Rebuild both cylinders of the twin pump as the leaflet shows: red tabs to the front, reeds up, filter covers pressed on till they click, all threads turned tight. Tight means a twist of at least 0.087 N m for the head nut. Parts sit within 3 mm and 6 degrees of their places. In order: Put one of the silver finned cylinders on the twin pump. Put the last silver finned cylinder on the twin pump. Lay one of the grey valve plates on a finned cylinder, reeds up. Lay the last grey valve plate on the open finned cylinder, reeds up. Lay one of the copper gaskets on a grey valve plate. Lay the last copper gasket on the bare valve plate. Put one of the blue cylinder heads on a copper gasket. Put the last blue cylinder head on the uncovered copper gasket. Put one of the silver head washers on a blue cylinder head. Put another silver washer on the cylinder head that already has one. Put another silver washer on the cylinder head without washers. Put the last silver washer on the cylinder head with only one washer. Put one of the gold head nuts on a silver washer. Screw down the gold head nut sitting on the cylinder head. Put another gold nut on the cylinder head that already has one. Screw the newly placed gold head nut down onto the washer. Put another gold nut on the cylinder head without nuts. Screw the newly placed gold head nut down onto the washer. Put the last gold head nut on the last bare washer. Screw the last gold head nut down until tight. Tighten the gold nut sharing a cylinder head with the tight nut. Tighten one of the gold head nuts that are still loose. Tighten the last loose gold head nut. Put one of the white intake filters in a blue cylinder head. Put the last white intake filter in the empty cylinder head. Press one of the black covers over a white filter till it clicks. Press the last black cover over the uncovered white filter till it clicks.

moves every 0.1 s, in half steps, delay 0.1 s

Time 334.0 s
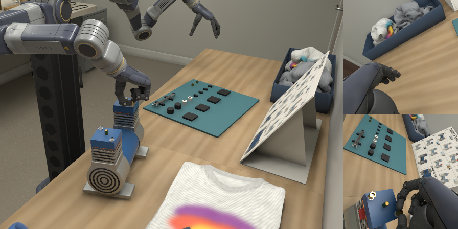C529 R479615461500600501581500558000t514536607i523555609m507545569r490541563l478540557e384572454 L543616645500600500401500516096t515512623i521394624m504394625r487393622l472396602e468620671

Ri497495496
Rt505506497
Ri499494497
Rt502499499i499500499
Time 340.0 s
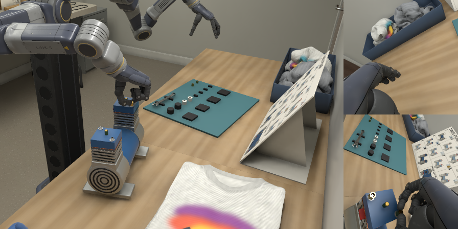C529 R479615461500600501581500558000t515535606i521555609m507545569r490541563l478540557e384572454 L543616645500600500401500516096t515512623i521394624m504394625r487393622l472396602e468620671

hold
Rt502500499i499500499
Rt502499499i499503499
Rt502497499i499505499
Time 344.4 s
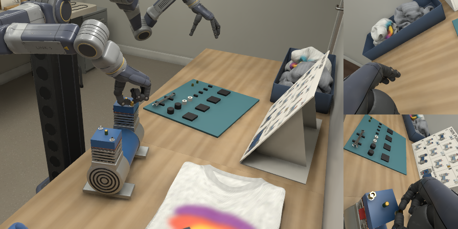C529 R479615461500600501581500559002t519534606i519557608m507545569r490541563l478540557e384572454 L543616645500600500401500516096t515512623i521394624m504394625r487393622l472396602e468620671

Rt494499500i504501500
Rt491501500i508498500
Rt491502500i508497500
Rt495503500i504496500
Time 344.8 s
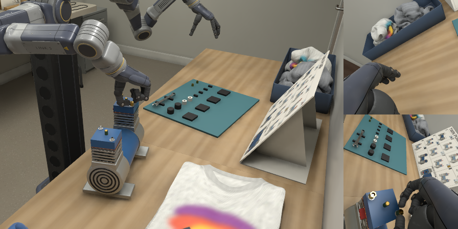C529 R479615461500600501581500558004t513533605i525559608m507545569r490541563l478540557e384572454 L543616645500600500401500516096t515512623i521394624m504394625r487393622l472396602e468620671

Rt500505500i499494499
Rt504507499i496492498
Rt505507498i496493497
Rt505505498
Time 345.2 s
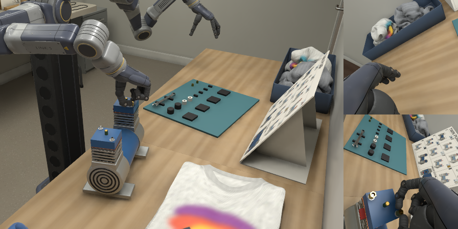C529 R479615461500600501581499558000t511537606i526553608m507545569r490541563l478540557e384572454 L543616645500600500401500516096t515512623i521394624m504394625r487393622l472396602e468620671

Ri497496497
Rt505505497i496496497
Rt506505497
Ri496495497
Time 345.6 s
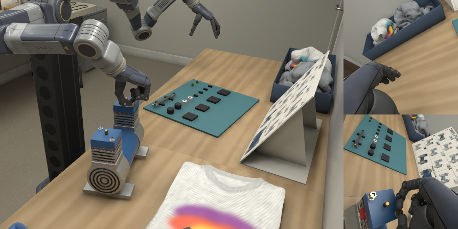C529 R479615461500600501581499558000t514536606i523555608m507545569r490541563l478540557e384572454 L543616645500600500401500516096t515512623i521394624m504394625r487393622l472396602e468620671

Rt505505497
Rt505506497i498495497
hold
hold
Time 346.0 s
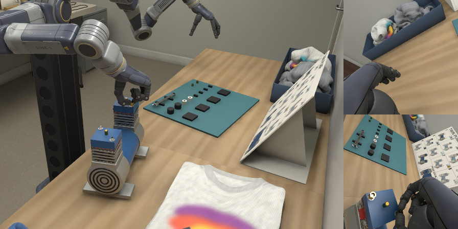C529 R479615461500600501581499558000t518535606i520556609m507545569r490541563l478540557e384572454 L543616645500600500401500516096t515512623i521394624m504394625r487393622l472396602e468620671

Rt501499499i499502499
Rt502497499i499505499
Rt500497500
Rt497498500i503503500
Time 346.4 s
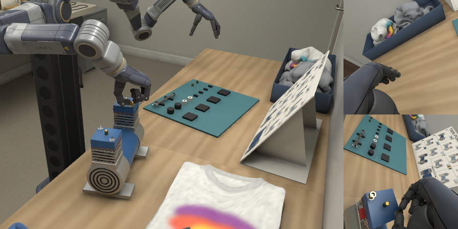C529 R478615461500600501581500559004t520533605i518560607m507545569r490541563l478540557e384572454 L543616645500600500401500516096t515512623i521394624m504394625r487393622l472396602e468620671

Rt492500500i507499500
Rt490502500i509497500
Rt493503500i506496500
Rt498504500i501495500
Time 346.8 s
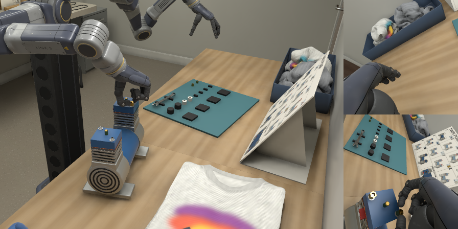C529 R479615461500600501581500558002t510534606i527558608m507545569r490541563l478540557e384572454 L543616645500600500401500516096t515512623i521394624m504394625r487393622l472396602e468620671

Rt503506499i497493498
Rt505507498i495492497
Rt505505499
Rt505505498
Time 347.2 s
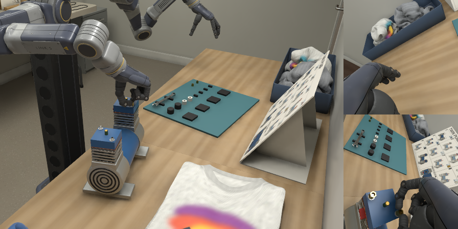C529 R478615461500600501581499558000t511537606i525554608m507545569r490541563l478540557e384572454 L543616645500600500401500516096t515512623i521394624m504394625r487393622l472396602e468620671

Ri497495497
Rt505505497
Rt505505497i496495497
Rt506505497i496495497
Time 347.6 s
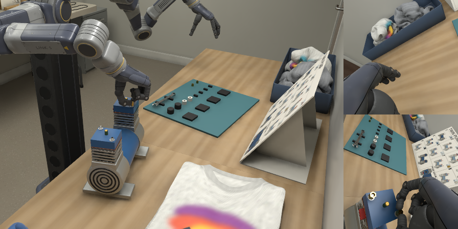C529 R479615461500600501581499558000t514536607i524554608m507545569r490541563l478540557e384572454 L543616645500600500401500516096t515512623i521394624m504394625r487393622l472396602e468620671

hold
Rt505506497i499495497
hold
Rt502499499i499501499
